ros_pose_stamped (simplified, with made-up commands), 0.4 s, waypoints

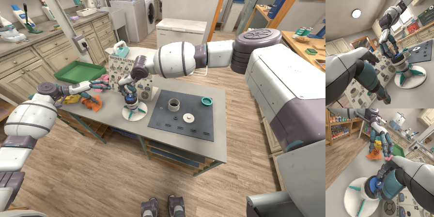R 689 156 179, 0 1 -100, 49 87 1, 37, tips 21 27 153, 35 86 155, 9 83 153. L 717 345 175, 22 -55 -80, -31 74 -60, 119, tips 21 14 152, 30 -130 154, 6 -130 154. Base. Head -6 52. Camera 148 -8 701, 61 -7 -79, -11 -99 0
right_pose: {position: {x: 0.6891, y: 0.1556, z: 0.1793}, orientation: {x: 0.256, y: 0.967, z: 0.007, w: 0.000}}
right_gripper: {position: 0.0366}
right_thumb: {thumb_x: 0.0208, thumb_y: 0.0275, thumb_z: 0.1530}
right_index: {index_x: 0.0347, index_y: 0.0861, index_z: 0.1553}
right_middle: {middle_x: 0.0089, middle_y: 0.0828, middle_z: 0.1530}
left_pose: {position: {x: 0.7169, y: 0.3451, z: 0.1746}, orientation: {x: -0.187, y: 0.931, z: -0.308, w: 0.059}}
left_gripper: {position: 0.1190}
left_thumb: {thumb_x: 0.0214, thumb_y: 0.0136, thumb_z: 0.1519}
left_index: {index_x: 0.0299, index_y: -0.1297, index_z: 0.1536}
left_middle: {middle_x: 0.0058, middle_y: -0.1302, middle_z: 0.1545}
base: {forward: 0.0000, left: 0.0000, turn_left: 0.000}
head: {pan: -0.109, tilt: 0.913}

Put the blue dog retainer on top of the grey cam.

right_gripper: {position: 0.0671}
right_thumb: {thumb_x: 0.0210, thumb_y: 0.0116, thumb_z: 0.1532}
right_index: {index_x: 0.0344, index_y: 0.1016, index_z: 0.1551}
right_middle: {middle_x: 0.0089, middle_y: 0.1012, middle_z: 0.1541}
left_pose: {position: {x: 0.7169, y: 0.3450, z: 0.1747}, orientation: {x: -0.187, y: 0.931, z: -0.308, w: 0.059}}
left_thumb: {thumb_x: 0.0214, thumb_y: 0.0135, thumb_z: 0.1519}
left_index: {index_x: 0.0299, index_y: -0.1296, index_z: 0.1536}
left_middle: {middle_x: 0.0058, middle_y: -0.1301, middle_z: 0.1545}
base: {forward: 0.0002, left: 0.0001, turn_left: 0.000}
